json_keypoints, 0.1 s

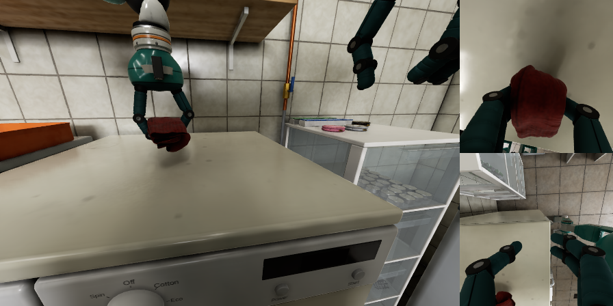R 351 -238 154, 0 0 -100, -100 1 0, 45, tips 0 -32 146, 12 31 147, -12 30 146. L 515 59 56, 0 -1 -100, 28 -96 1, 16, tips 0 21 145, 12 -12 146, -12 -12 147. Base. Head -10 18. Camera 190 -16 119, 94 -16 -31, -17 -99 0
{"right": {"points": [351.8, -238.0, 273.8, 383.9, -238.6, 153.7, 318.8, -238.2, 153.9], "thumb": [0.0, -31.8, 145.5], "index": [11.5, 30.6, 146.7], "middle": [-11.5, 30.1, 146.2]}, "left": {"points": [515.3, 60.4, 175.9, 519.8, 42.0, 56.1, 509.7, 76.2, 55.7], "thumb": [0.0, 20.7, 144.8], "index": [11.5, -12.3, 146.3], "middle": [-11.5, -11.7, 147.0]}, "base": [0.0, 0.0, 0.000], "head": [-0.173, 0.313]}

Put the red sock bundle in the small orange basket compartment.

{"right": {"points": [351.8, -238.0, 273.8, 383.9, -238.6, 153.7, 318.9, -238.2, 153.9], "thumb": [0.0, -32.3, 145.5], "index": [11.5, 30.1, 146.7], "middle": [-11.5, 30.2, 146.1]}, "left": {"points": [514.7, 62.6, 176.9, 519.0, 44.7, 57.0, 509.3, 77.8, 56.7], "thumb": [0.0, 19.5, 145.1], "index": [11.5, -12.2, 147.1], "middle": [-11.5, -10.6, 146.3]}}
